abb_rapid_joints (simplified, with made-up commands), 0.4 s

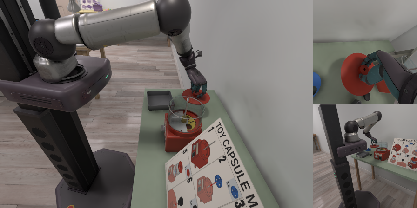R joints -12 77 56 81 79 -82 -48, 530 313 851, 0 0 -100, 79 -62 0, 26, tips 15 26 124, 24 67 125, 6 67 125, -10 43 56, -22 41 51. Torso joints 744. Base. Camera 454 -388 1293, -15 77 -61, 98 22 3
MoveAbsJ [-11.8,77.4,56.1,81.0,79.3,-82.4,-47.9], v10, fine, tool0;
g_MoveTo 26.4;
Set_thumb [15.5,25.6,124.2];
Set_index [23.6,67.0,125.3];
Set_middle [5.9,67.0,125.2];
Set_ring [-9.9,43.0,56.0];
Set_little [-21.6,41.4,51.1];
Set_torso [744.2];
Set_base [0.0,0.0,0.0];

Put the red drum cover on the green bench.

MoveAbsJ [-15.6,87.1,51.8,73.6,74.0,-78.1,-45.1], v300, fine, tool0;
g_MoveTo 11.7;
Set_thumb [17.5,47.2,117.4];
Set_index [22.1,55.8,122.2];
Set_middle [5.7,57.6,121.8];
Set_ring [-10.3,42.6,55.9];
Set_little [-21.0,40.8,51.4];
Set_torso [743.3];
